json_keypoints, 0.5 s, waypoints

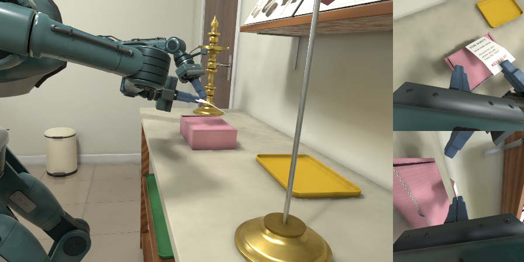R 543 85 942, 98 -9 -18, 18 -2 98, 0. L 603 183 941, 40 -46 -79, -75 -66 0, 0. Base. Camera 244 -865 1096, 30 92 -25, 95 -30 6
{"right": {"points": [426.0, 96.2, 963.9, 541.6, 85.1, 932.0, 545.3, 84.7, 951.7]}, "left": {"points": [554.7, 238.0, 1035.7, 595.4, 176.5, 940.5, 610.4, 189.8, 940.5]}, "base": [0.0, 0.0, 0.000]}

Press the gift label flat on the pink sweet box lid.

{"right": {"points": [429.4, 95.2, 935.5, 545.1, 85.6, 903.7, 548.8, 85.2, 923.4]}, "left": {"points": [574.1, 211.3, 1030.6, 608.6, 150.6, 932.5, 624.4, 162.8, 932.5]}, "base": [0.0, -0.2, 0.000]}
